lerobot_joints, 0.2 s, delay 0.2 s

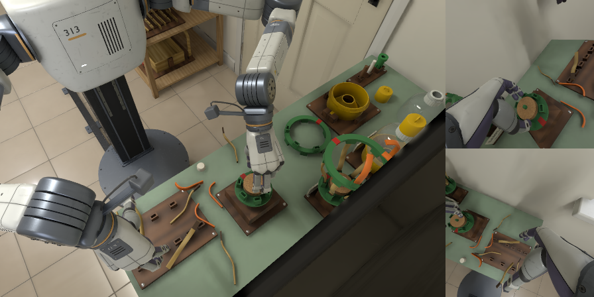R joints 82 30 -55 75 -99 103 -127, 602 -139 244, -50 32 -80, 84 -2 -54, 96, tips 15 -12 123, 24 105 124, 6 106 125, -10 40 67, -22 39 60. L joints 83 45 -83 102 63 -61 39, 607 139 136, 1 -2 -100, -92 39 -1, 53, tips 15 -12 125, 24 -81 126, 6 -79 125, -10 -40 66, -21 -39 59. Torso joints 634. Base. Camera 836 -132 812, -43 32 -85, 60 80 0
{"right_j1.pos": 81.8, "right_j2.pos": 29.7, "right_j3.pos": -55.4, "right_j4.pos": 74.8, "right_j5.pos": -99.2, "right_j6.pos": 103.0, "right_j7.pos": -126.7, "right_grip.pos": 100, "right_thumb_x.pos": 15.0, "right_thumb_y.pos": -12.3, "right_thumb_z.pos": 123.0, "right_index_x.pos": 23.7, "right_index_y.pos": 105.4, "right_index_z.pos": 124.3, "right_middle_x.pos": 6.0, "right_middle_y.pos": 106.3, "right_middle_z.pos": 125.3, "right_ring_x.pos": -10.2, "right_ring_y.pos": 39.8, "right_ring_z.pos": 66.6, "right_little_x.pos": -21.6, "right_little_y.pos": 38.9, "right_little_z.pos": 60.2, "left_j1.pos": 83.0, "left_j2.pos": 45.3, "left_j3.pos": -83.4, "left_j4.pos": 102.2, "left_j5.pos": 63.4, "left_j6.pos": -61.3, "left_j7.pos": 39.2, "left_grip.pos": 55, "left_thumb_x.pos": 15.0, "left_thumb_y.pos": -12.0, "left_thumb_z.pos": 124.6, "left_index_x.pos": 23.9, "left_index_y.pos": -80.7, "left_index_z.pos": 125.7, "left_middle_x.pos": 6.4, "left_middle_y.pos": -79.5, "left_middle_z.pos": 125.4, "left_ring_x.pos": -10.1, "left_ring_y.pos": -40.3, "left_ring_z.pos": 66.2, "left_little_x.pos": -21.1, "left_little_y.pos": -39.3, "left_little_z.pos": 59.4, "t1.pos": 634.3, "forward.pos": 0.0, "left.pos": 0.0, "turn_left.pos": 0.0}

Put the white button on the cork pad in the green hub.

{"right_j1.pos": 81.7, "right_j2.pos": 29.7, "right_j3.pos": -55.4, "right_j4.pos": 74.8, "right_j5.pos": -99.2, "right_j6.pos": 102.9, "right_j7.pos": -126.7, "right_grip.pos": 100, "right_thumb_x.pos": 14.9, "right_thumb_y.pos": -12.0, "right_thumb_z.pos": 123.1, "right_index_x.pos": 23.1, "right_index_y.pos": 105.6, "right_index_z.pos": 124.3, "right_middle_x.pos": 5.9, "right_middle_y.pos": 106.3, "right_middle_z.pos": 125.3, "right_ring_x.pos": -10.4, "right_ring_y.pos": 40.0, "right_ring_z.pos": 67.0, "right_little_x.pos": -21.4, "right_little_y.pos": 38.9, "right_little_z.pos": 60.0, "left_j1.pos": 86.0, "left_j2.pos": 48.8, "left_j3.pos": -81.4, "left_j4.pos": 108.3, "left_j5.pos": 75.7, "left_j6.pos": -60.6, "left_j7.pos": 23.5, "left_grip.pos": 46, "left_thumb_x.pos": 15.1, "left_thumb_y.pos": -15.5, "left_thumb_z.pos": 124.6, "left_index_x.pos": 23.9, "left_index_y.pos": -74.2, "left_index_z.pos": 125.7, "left_middle_x.pos": 6.3, "left_middle_y.pos": -76.3, "left_middle_z.pos": 125.4, "left_ring_x.pos": -10.2, "left_ring_y.pos": -40.3, "left_ring_z.pos": 66.4, "left_little_x.pos": -21.0, "left_little_y.pos": -38.9, "left_little_z.pos": 59.4, "t1.pos": 635.0, "forward.pos": -0.1, "left.pos": 0.0, "turn_left.pos": 0.0}
